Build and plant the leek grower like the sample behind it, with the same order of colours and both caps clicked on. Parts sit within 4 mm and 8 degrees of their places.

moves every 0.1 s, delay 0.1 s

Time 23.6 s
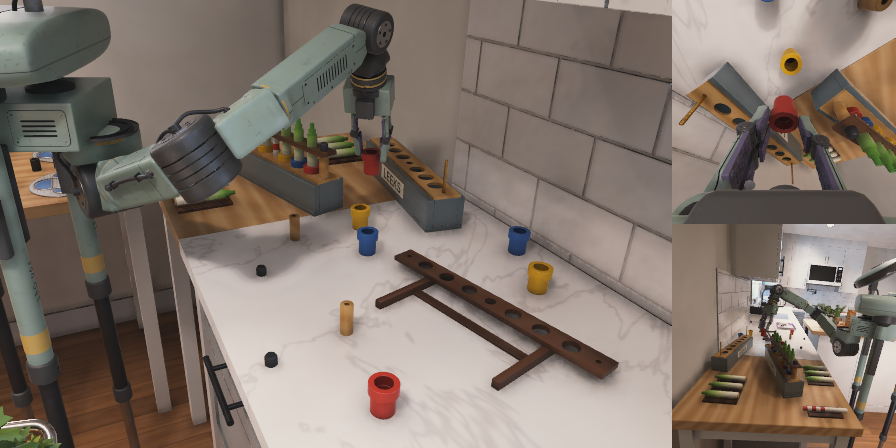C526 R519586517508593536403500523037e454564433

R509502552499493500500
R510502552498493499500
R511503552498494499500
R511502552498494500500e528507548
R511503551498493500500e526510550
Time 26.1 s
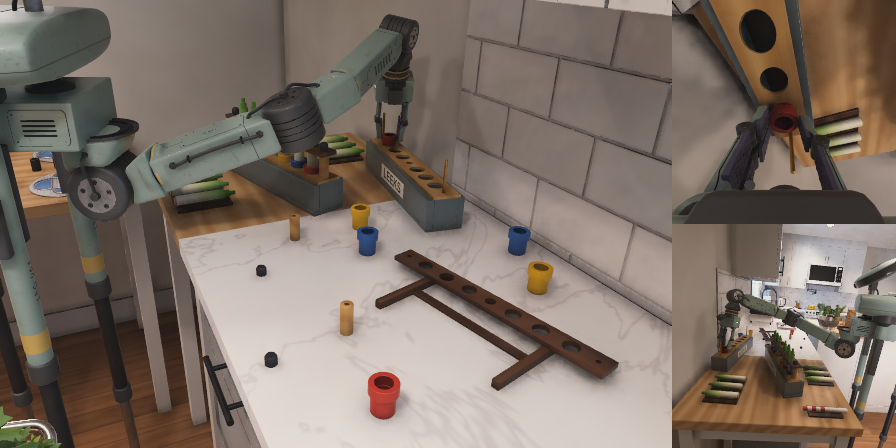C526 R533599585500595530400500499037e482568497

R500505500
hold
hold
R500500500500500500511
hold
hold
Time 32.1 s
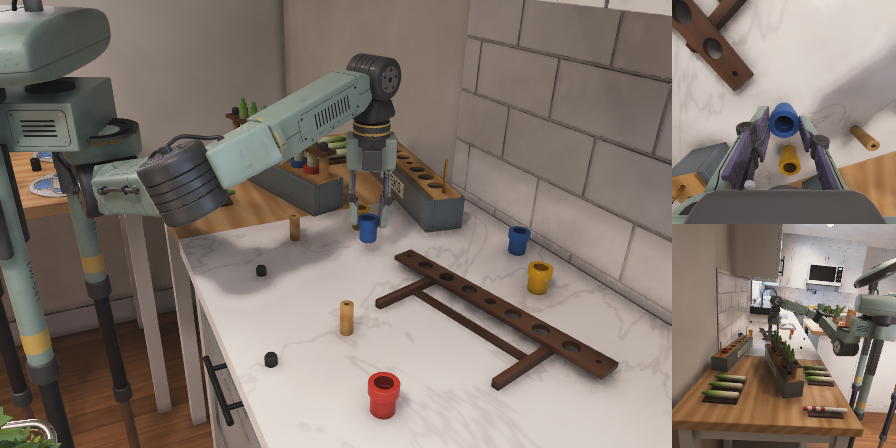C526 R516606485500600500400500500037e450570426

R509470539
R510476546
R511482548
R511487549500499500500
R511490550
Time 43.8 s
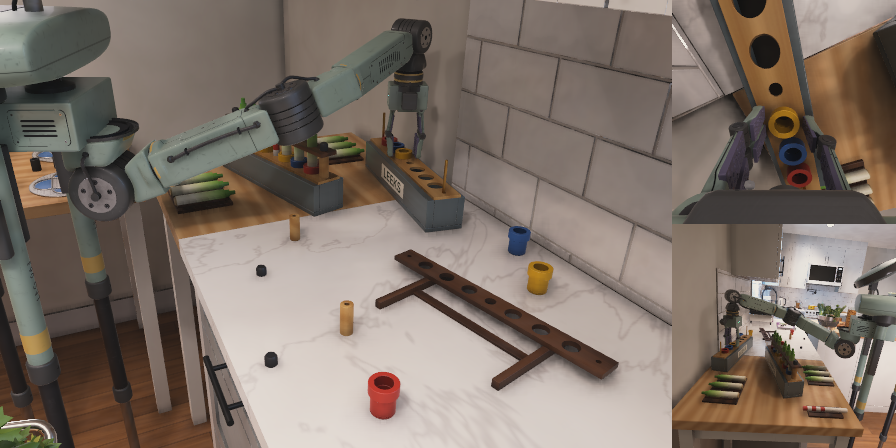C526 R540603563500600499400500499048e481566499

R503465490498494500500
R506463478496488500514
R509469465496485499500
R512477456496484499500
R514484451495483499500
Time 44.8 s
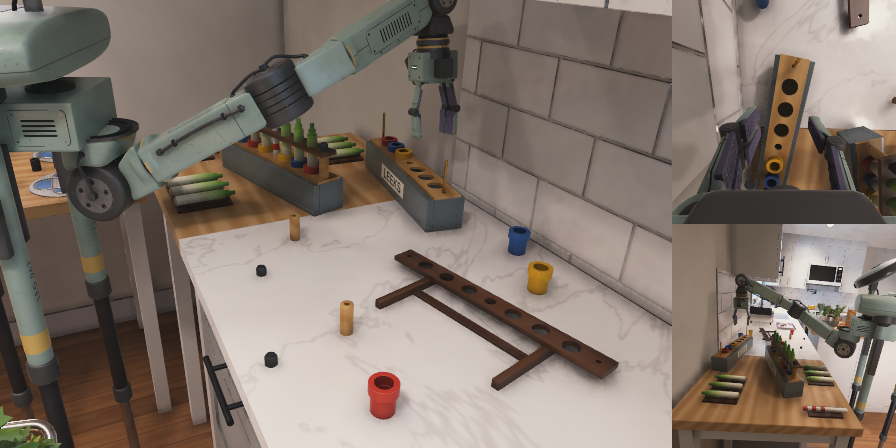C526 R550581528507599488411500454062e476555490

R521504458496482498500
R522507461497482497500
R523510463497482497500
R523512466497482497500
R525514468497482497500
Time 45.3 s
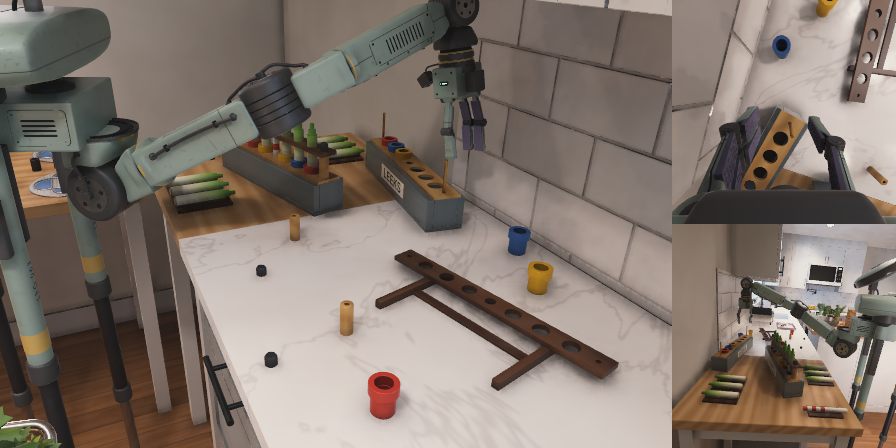C526 R562583506515598485431500427062e476557479

R525516471498483497500
R526519473498483496500
R525521476499482496500
R522521480499484497500
R518521485499486497500
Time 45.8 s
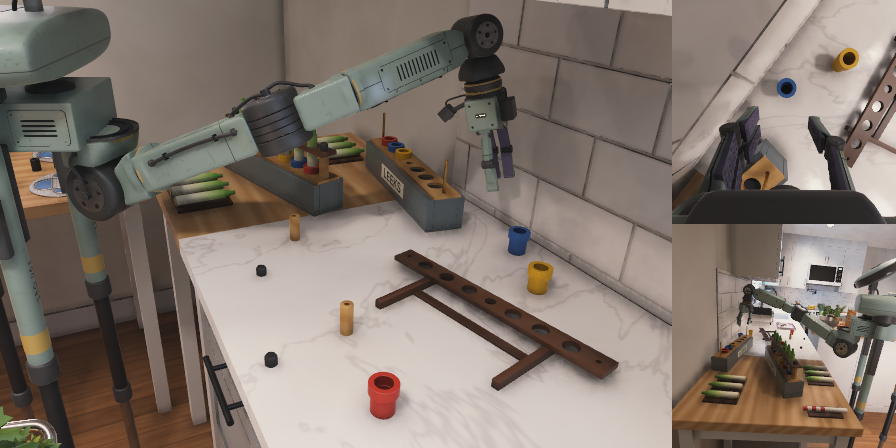C526 R575593490525596489458500409062e478563473

R513518491499489498500
R508514494499492498500
R504508498
hold
hold
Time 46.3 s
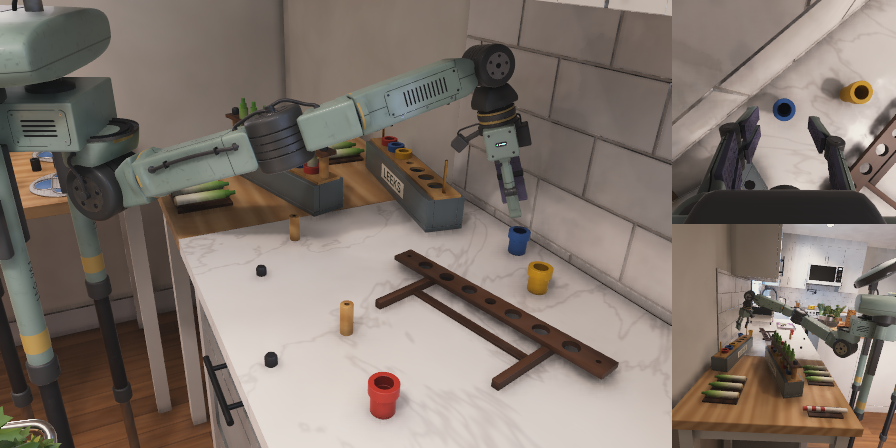C526 R581601485530595492475500403062e479568469

hold
hold
R502510499
R504519499500499500489
R506523498
R506520498501500500483
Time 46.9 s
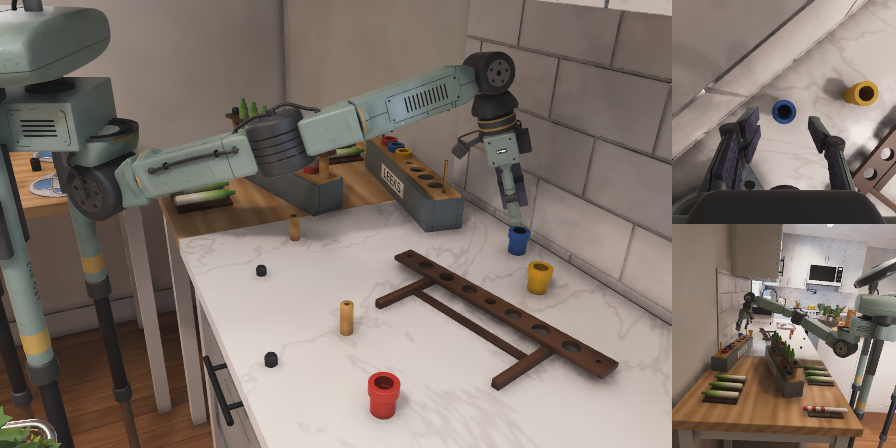C526 R582605485530595492475500403062e479570468

R505516499
R503511500
R502506500
hold
hold
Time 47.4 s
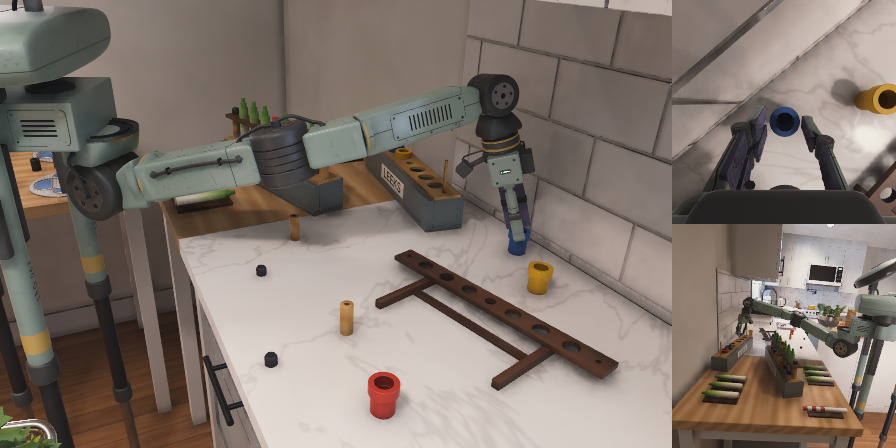C526 R584613485530595493476500403045e480574468

R500500500500500500489
hold
hold
hold
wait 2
R500500500500500500494
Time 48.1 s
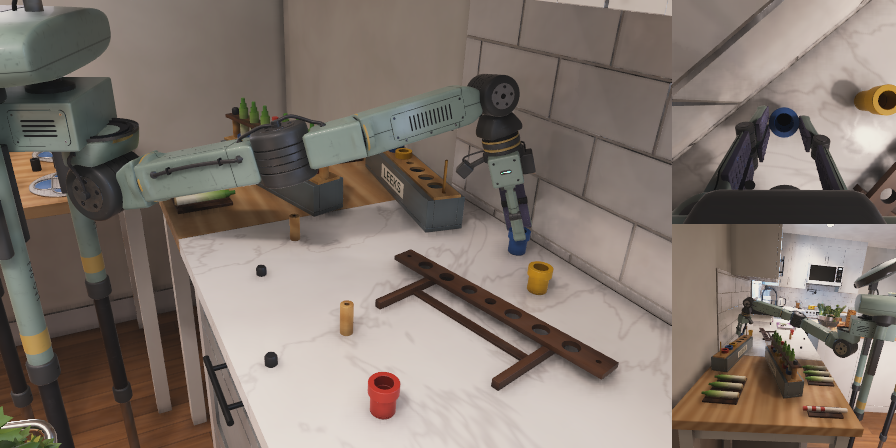C526 R584613484530595493475500403038e480574468

hold
hold
R499492501
R498483503
R493473511500501500500
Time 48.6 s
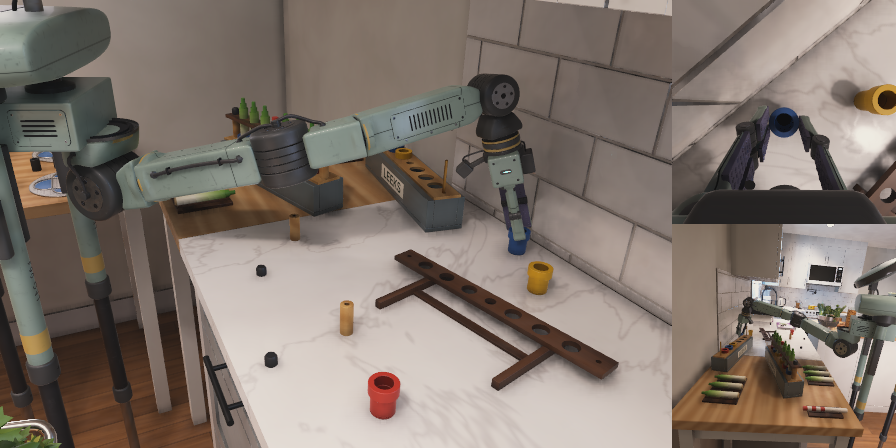C526 R584612484530595493475500403037e480574469

R486469520499502500500
R481466530499502500500
R478467537500502500500
R477473541
R476478545
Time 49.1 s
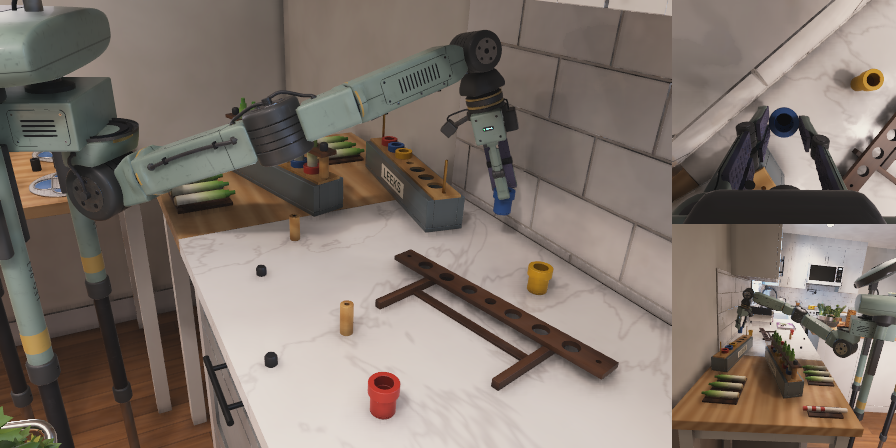C526 R577596497530595491473500404037e478565471

R473485545500499501500
R469491544
R465499530500498501500
R463505517
R469507505501499501500e493503475
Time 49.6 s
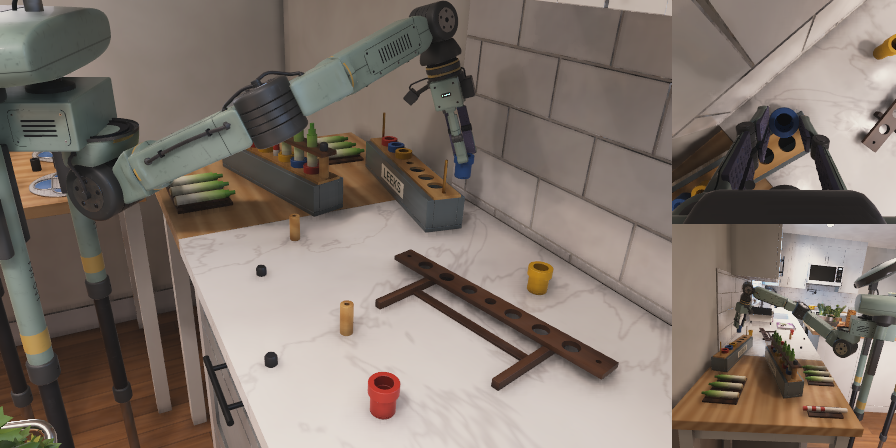C526 R561589519530595491474499403037e474558471

R478507499501499501500e497510479
R488505497e500509487
hold
hold
hold
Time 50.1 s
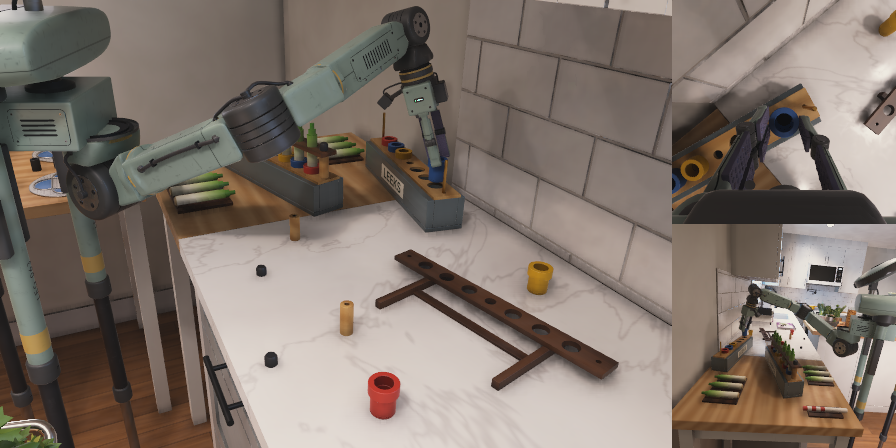C526 R551591520530595493475500403037e473560462

R500504500
R499508500
R500510499
R500510499
R500511500
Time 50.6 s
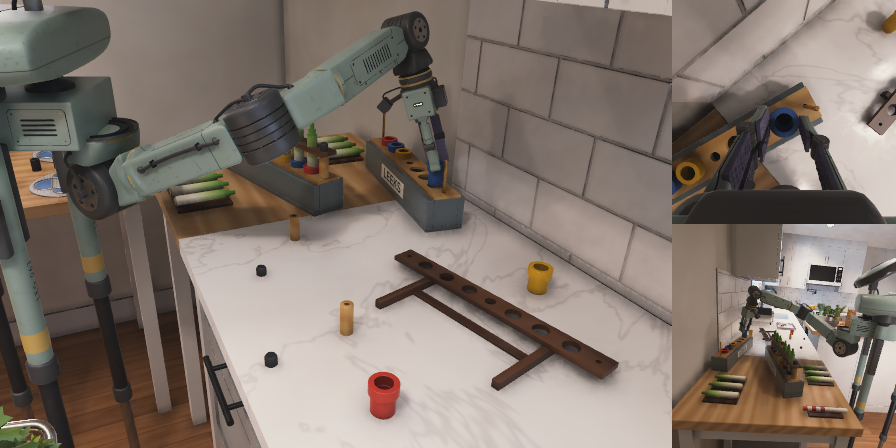C526 R550594520530595492475500403037e473561461

R500513500
R500513500
R500511500
R500507500
R500504500
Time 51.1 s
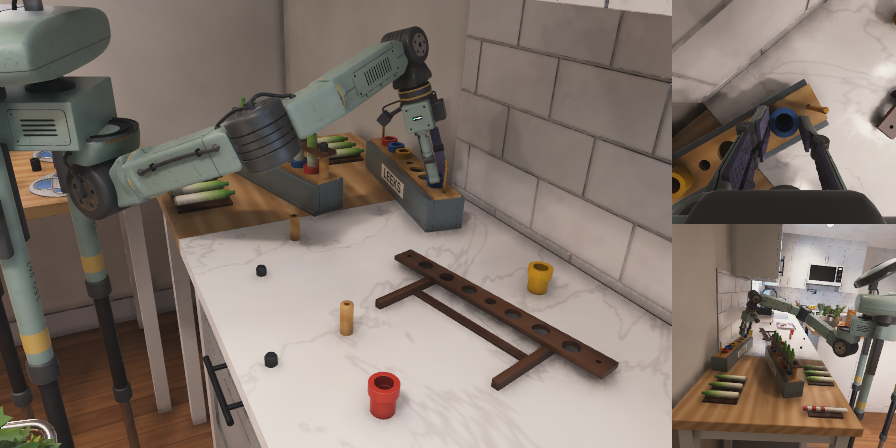C526 R550600520530595492475500403037e473564459

R500502500
hold
hold
R500500500500500500511
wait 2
R500499500
hold
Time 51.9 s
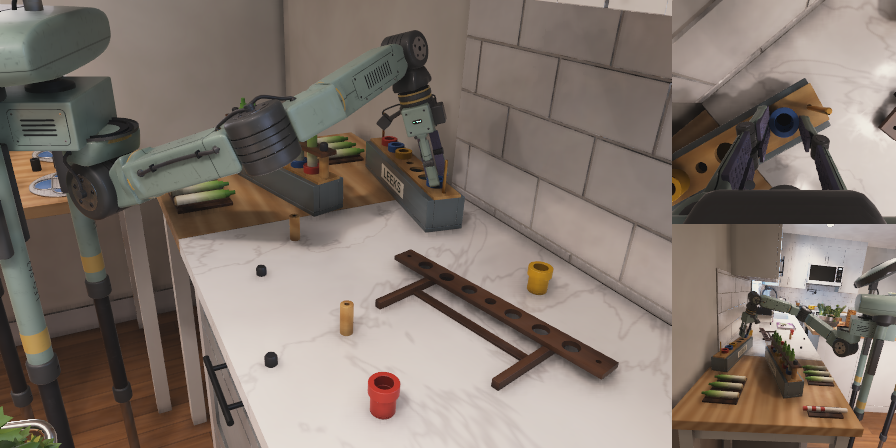C526 R550601520530595493475500403038e473565459

hold
hold
hold
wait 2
R499489500
R497476498
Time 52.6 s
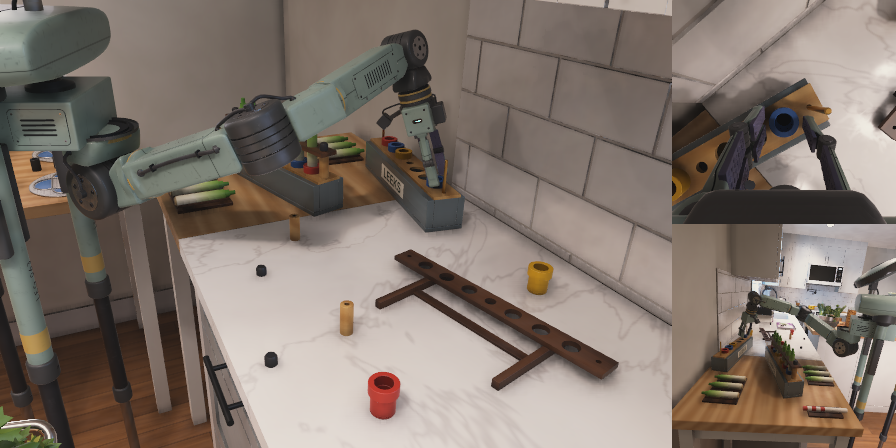C526 R550601520530595493475500403048e473564459

R491465488500502498500
R485463475499504497514
R480470462499505496500
R479480455499506495500
R479489449498507495500
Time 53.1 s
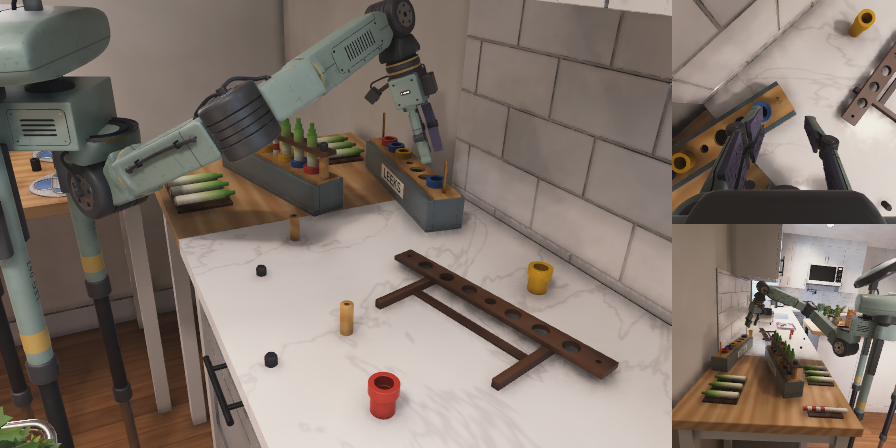C526 R543584508534593490470501405056e466557453

R479494447498507496500
R481499448499507497500
R482502445499508498500
R484504446498507499500
R484506446498507499500
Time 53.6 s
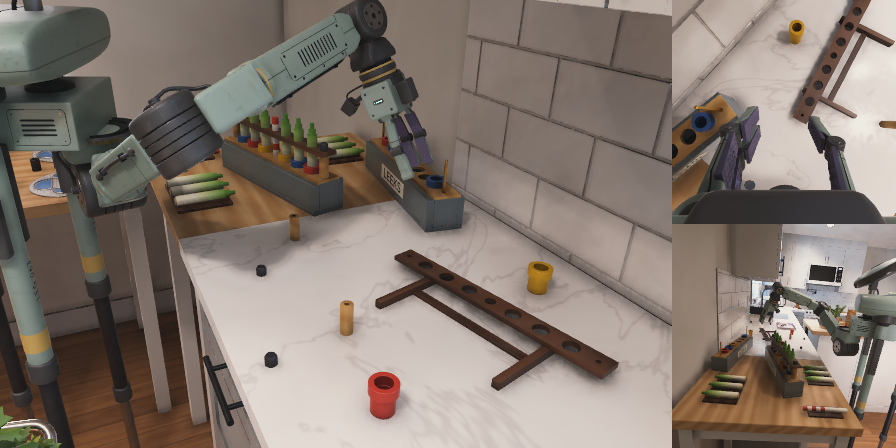C526 R533582479539590483458501409063e448556433

R484508447499507499500
R485509446500507500500e471514476
R486509446500507501500
R486510446501507502500
R486510447501507502500
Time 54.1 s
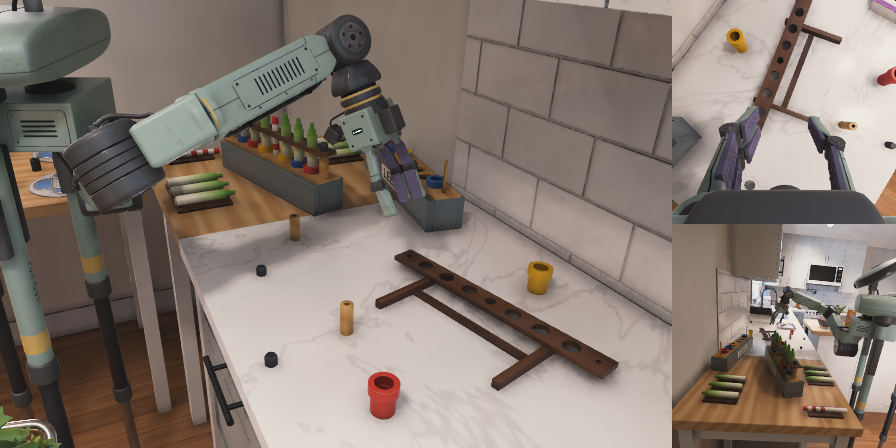C526 R525587450537590477447501415063e432561419

R487511448501506503500
R488512446501506504500
R488513446502507504500
R489512447503507503500
R489512446503507504500
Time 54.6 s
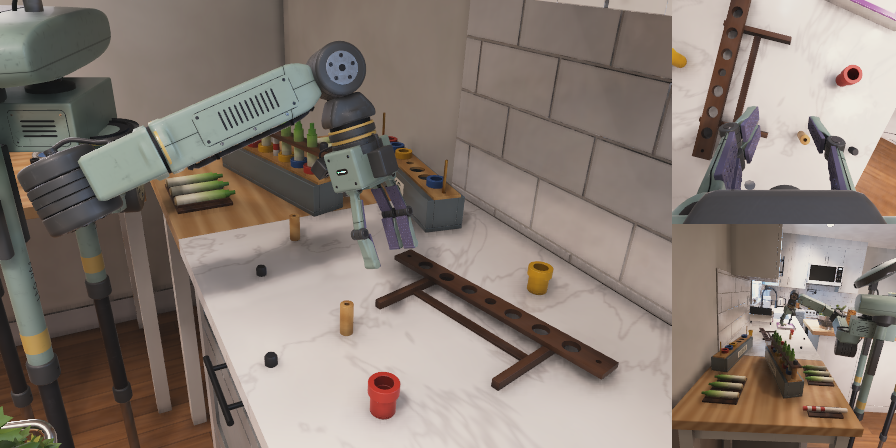C526 R518593421529593477437500422063e420567412

R490513447503506504500
R492513448502505503500
R494511453501503502500
R496509459
R498508467
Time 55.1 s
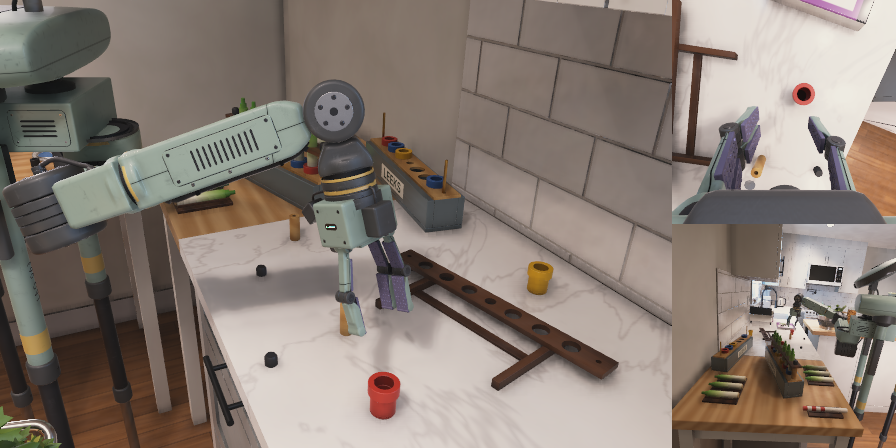C526 R514600394522595479430500428063e415572409

R500507476
R501504487
hold
hold
hold
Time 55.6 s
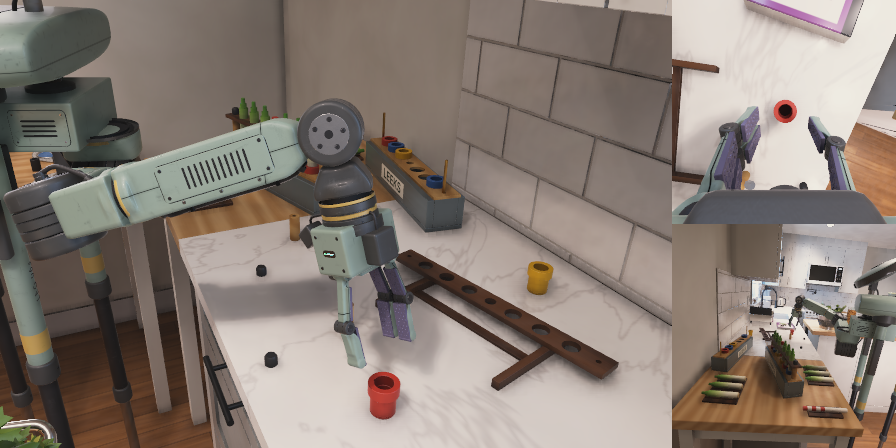C526 R514602385522595479430500428063e416574408

R500509498
R501518497500500499489
R503522496
R504519496500500500483
R504515497
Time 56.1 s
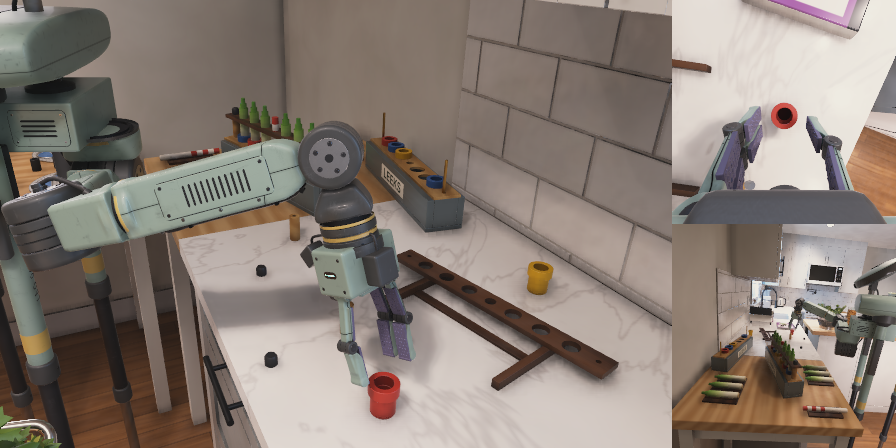C526 R514609384523595479430500428054e415577407

R503511497
hold
hold
R500500501500500500489
hold
